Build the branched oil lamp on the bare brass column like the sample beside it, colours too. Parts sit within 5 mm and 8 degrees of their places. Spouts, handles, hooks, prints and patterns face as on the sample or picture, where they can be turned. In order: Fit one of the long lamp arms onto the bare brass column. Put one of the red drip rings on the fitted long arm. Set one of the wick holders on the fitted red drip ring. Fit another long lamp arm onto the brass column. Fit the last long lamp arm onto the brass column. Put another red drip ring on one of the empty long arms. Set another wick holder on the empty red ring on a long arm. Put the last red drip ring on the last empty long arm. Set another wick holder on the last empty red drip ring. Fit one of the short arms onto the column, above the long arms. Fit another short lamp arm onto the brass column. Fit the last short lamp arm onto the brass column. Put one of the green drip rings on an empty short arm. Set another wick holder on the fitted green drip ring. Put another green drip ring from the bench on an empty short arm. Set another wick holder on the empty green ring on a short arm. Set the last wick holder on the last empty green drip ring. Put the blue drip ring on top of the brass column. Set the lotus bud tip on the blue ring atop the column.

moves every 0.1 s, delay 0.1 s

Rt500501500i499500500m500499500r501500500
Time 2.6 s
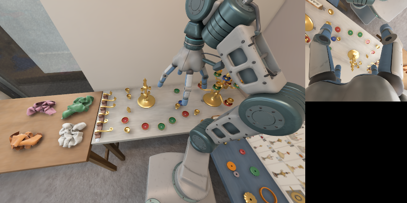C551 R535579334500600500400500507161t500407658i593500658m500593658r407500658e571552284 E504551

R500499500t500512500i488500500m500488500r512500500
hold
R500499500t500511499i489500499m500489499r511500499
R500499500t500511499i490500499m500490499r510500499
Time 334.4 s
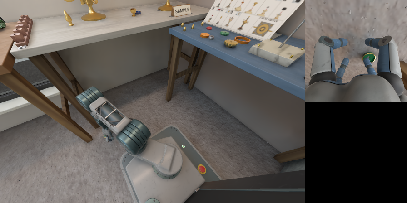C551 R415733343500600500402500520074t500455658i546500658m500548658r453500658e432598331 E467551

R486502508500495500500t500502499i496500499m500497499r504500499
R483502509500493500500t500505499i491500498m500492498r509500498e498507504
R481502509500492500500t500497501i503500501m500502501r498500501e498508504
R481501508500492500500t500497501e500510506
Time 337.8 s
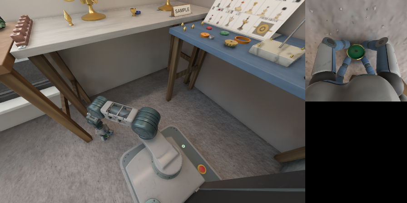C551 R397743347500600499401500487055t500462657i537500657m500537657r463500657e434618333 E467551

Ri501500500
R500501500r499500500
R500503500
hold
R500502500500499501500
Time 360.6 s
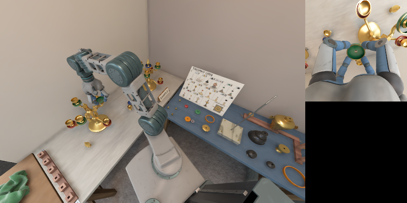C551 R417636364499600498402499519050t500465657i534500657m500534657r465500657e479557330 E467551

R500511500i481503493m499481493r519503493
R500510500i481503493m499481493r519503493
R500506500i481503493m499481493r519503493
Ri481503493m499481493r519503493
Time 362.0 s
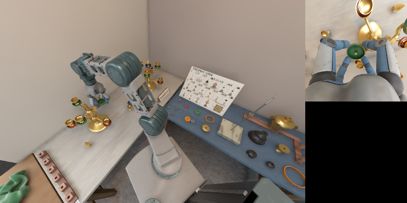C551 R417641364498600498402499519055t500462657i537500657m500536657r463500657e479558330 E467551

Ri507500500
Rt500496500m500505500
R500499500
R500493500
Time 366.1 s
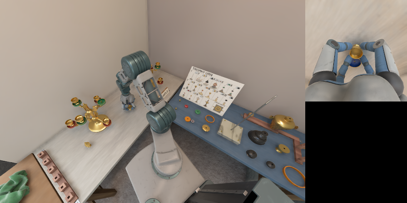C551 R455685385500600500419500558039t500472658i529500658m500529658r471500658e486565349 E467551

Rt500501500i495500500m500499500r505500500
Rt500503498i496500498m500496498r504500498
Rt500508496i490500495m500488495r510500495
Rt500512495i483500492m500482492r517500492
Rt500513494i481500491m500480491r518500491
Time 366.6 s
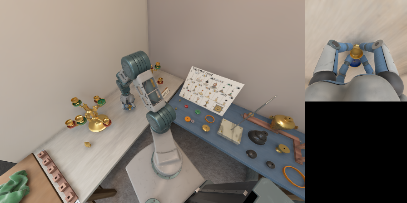C551 R455685385500600500419500558035t500474657i527500657m500528658r474500657e486565349 E467551

R500498500t500512495i482500492r518500492
R500490500
R500480499
R498463498500499500500
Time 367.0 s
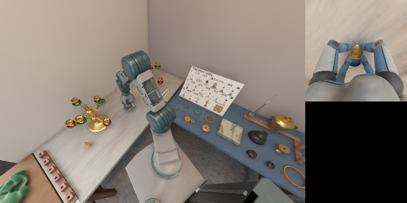C551 R455684385500600500419500558033t500475657i526500657m500527657r474500657e487564348 E467551

R494448497499498500500
R488439493500498500500e517484476
R482437490500498500500
R474439485499497500500
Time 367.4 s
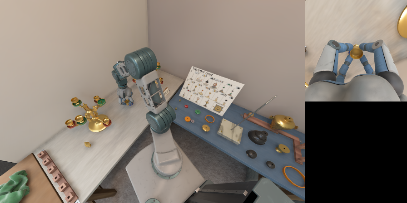C551 R452664384499600500417499556033t500475657i526500657m500527657r475500657e493557340 E467551

R466443482499497500500
R460449478
R456453476500498500500
R454458474499497500500
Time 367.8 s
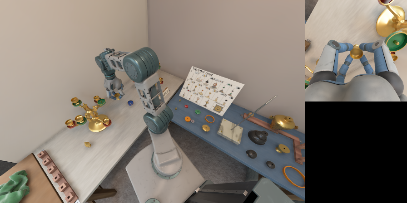C551 R439639376499600500416499554033t500475657i526500657m500527657r475500657e493554331 E467551

R455465475499497500500
R463477479
R472489485500499501500
R485499492
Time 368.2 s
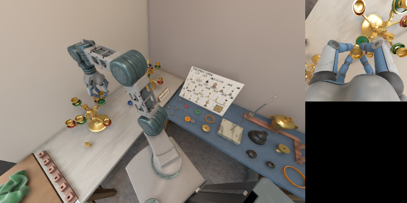C551 R421624366499600500414499551033t500475657i526500657m500527657r475500657e483555328 E467551

R494503497
R499503499
hold
R500500500
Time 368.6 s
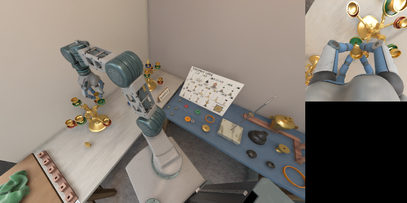C551 R417625364498600500414499550033t500475657i526500657m500527657r475500657e480555327 E467551

hold
hold
R501507500
R501513499
R501515499
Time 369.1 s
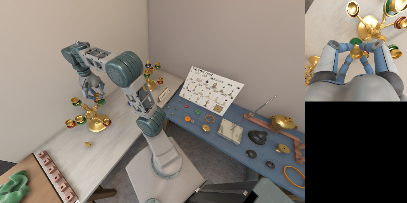C551 R417627364498600499414499550033t500475657i526500657m500527657r475500657e480555327 E467551

R501514500
R501512500
R500510500
R500509499
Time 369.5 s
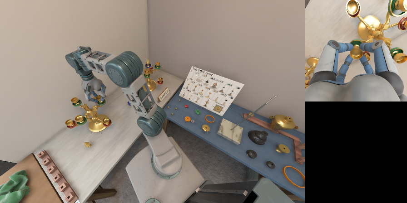C551 R418632364498600500414499550033t500475657i526500657m500527657r475500657e480556328 E467551

R500507499
R500504500
hold
hold
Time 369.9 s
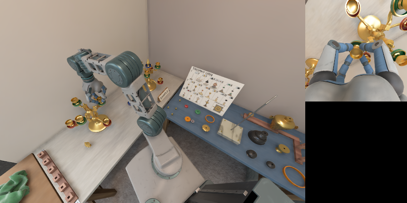C551 R417635364498600500414499550033t500475657i526500657m500527657r474500657e480556328 E467551

Rt500508497i486500494m500485494r513500494
Rt500503499i495500498m500495498r505500498
Rt500499500i501500500m500501500r499500500
Rt500497500i503500500m500503500r497500500
Rt500495500i505500500m500505500r495500500
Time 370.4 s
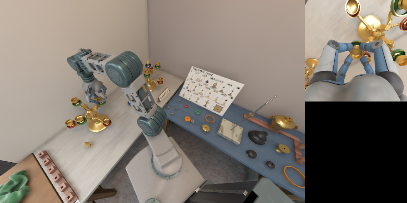C551 R417635364498600500414499550035t500474657i527500657m500528657r473500657e480556328 E467551

Rt500482500i517500500m500517500r483500500
Rm500515500r484500500
Rt500489500i511500500m500510500
Rt500497500
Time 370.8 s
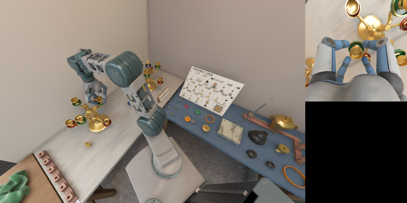C551 R417635364498600500414499550064t500458657i540500658m500541658r460500657e480556328 E467551

Rr499500500
R500499500
R500491500
R501481501
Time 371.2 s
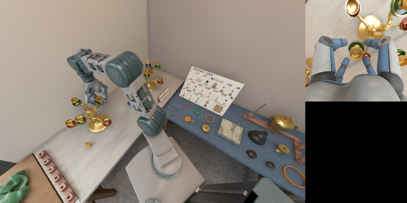C551 R417635364498600500414499550070t500455657i544500657m500544658r456500657e480556328 E467551

R505473505
R511472511
R522485522500500499500
R531502533
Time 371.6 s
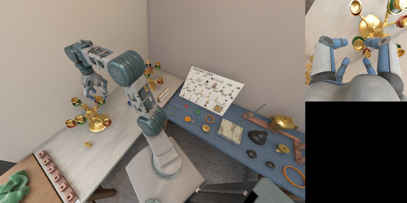C551 R421624367498600500414498550070t500455657i544500657m500544658r456500657e482555328 E467551

R538518540
R541528542
R540536541500500499500
R537541539
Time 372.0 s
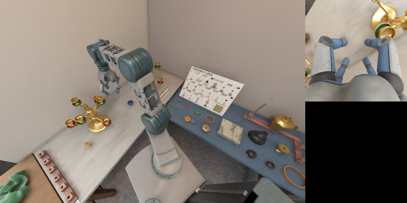C551 R437633384499600499413499550070t500455657i544500657m500544658r456500657e488556334 E467551

R533547535
R529552530
R521556522
R514556515e498517523
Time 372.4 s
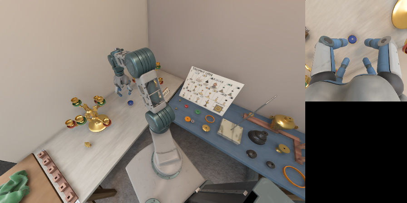C551 R451654398500600499414500550070t500455657i544500657m500544658r456500657e491560344 E467551

R508546508e497515518
R503533503
R500519500
R499510500
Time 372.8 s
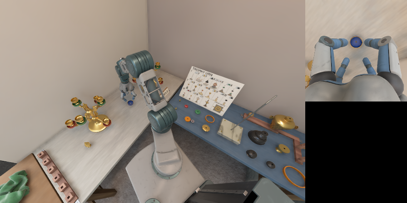C551 R454671401500600499413500550070t500455657i544500657m500544658r456500657e490566353 E467551

hold
hold
hold
hold
hold
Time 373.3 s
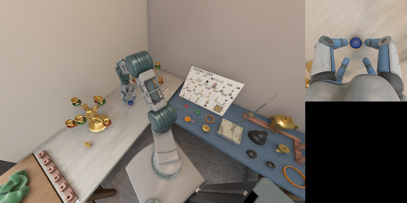C551 R454673401500600500413500550070t500455657i544500657m500544658r456500657e489567353 E467551

R500510500
R500521500501501500500
R500531500
R500535499500500500500
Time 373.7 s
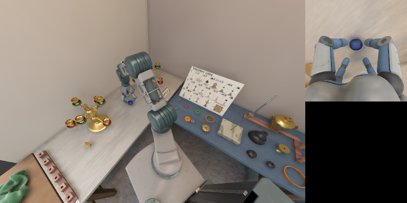C551 R454679401500600500414500551070t500455657i544500657m500544658r456500657e488568355 E467551

R500531500
R500521500
R500509500
hold
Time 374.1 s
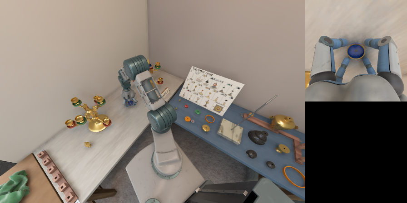C551 R454690401500600500414500551070t500455657i544500657m500544658r456500657e485574359 E467551

hold
R500500500
hold
Rt500505500i495500500m500495500r505500500
hold
Rt500505500i495500500m500495500r505500500
Ri496500499m500496499r504500499
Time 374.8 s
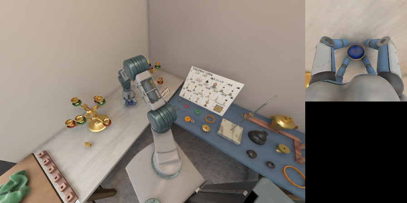C551 R454690401500600500414500551063t500459657i541500657m500541658r459500657e484575359 E467551

Rt500506498i490500497m500490497r510500497
Rt500501500i499500500m500499500r500500501
Rt500499501i502500501m500502501r498500501
Rt500498501m500503501
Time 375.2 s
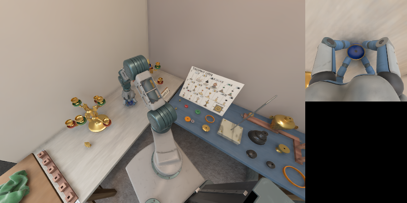C551 R454690401500600500414500551054t500463657i536500656m500536656r464500656e484575359 E467551

hold
hold
R500501500
R500502500
R500502500
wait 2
Rt500505500i495500500m500495500r505500500
hold
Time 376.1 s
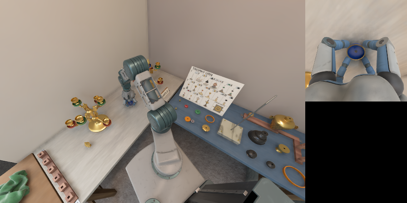C551 R454690401500600500414500551058t500461658i538500657m500538657r462500657e484575360 E467551

Rt500505500i495500500m500495500
Rt500502499i496500499m500497499r503500499
Rt500507497i489500496m500490496r511500496
Rt500511495i482500493m500483493r518500493
Rt500512496i481500493m500481493r519500493
hold
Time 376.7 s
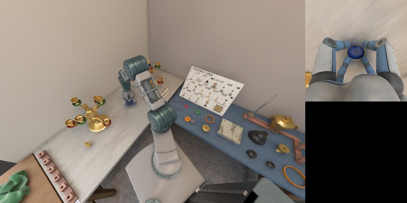C551 R454691401500600500414500551051t500465657i535500657m500535657r465500657e484575359 E467551

hold
R500497500
R500493500
R500489500
R501489500
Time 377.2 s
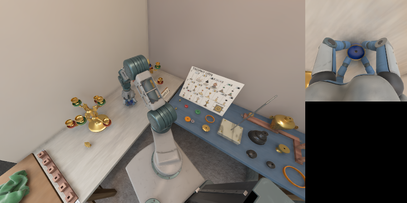C551 R454689401500600500414500551051t500465657i535500657m500535657r465500657e485574359 E467551

R500492500
R500495500
R500497500
hold
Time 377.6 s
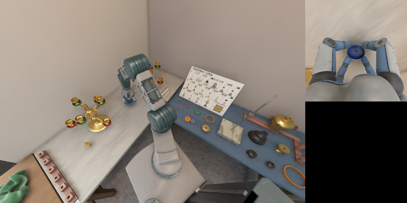C551 R454686401500600500414500551051t500465657i535500657m500535657r465500657e486572358 E467551

hold
hold
R500492499
R499482499
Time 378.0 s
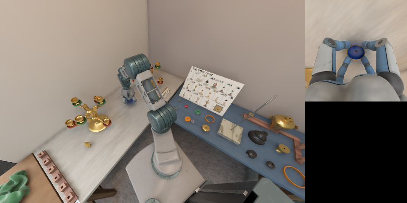C551 R454685401500600500414500551051t500465657i535500657m500535657r465500657e486572358 E467551

R497473498
R495469497
R494467495
R492467494
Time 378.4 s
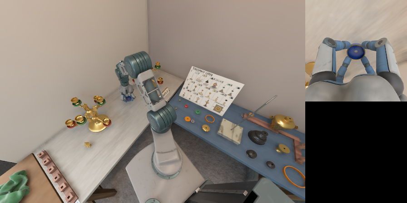C551 R452673400500600500414500551051t500465657i535500657m500535657r465500657e488567353 E467551

R491468493
R489469493
R487469492
R486470491
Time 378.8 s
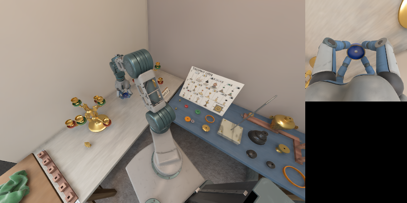C551 R448660397500600500414500551051t500465657i535500657m500535657r465500657e489562347 E467551

R485471490
R485471489
R484472489
R483473488
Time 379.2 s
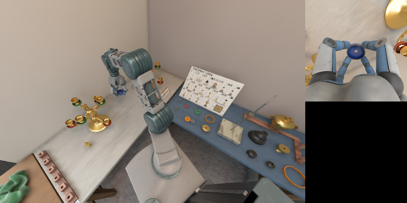C551 R442647393500600500414500551051t500465657i535500657m500535657r465500657e488560342 E467551

R482474487
R481475486
R481477485
R481478484
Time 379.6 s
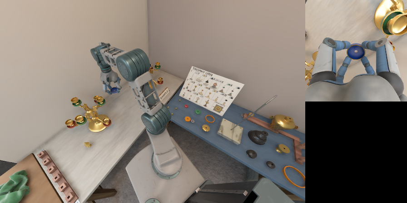C551 R434636387500600500414500551051t500465657i535500657m500535657r465500657e486558338 E467551

R480479483
R479480482
R478482480
R478484479
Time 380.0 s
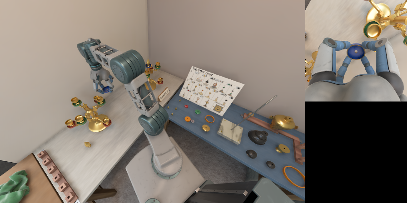C551 R425627379500600500414500551051t500465657i535500657m500535657r465500657e482557334 E467551

R478485478
R478487478
R478489477
R478490477
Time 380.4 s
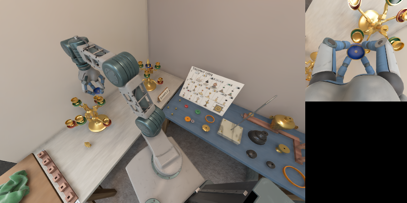C551 R415621370500600500414500551051t500465657i535500657m500535657r465500657e476558330 E467551

R478491476
R477492476e486504494
R477495476e485504494
R478497476e485503492
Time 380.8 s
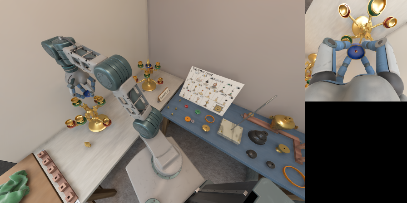C551 R405617360500600500414500551051t500465657i535500657m500535657r465500657e470558327 E467551

R480502478
R484507483
R491507491
R497505496
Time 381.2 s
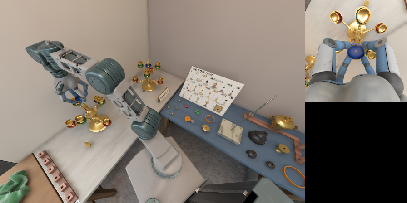C551 R398619352500600500414500551051t500465657i535500657m500535657r465500657e464560324 E467551

R500503499
hold
hold
hold
hold
